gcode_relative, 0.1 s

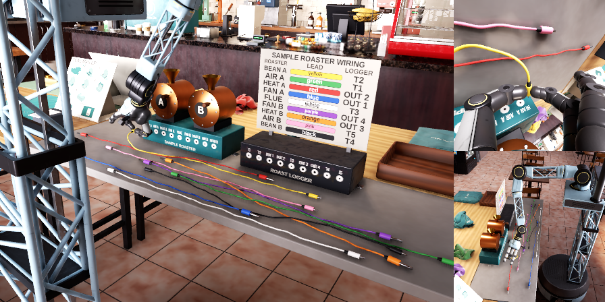R 553 430 69, 27 54 -80, -21 84 50, 4, tips 0 -16 158, 30 95 176, 0 12 161, -30 108 171. Base. Camera -430 -819 586, 73 58 -36, 62 -78 3

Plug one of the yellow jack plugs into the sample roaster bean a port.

G91 G1 X6.2 Y-0.2 Z-4.5 A0.9 B0.2 C-2.1 S0.0
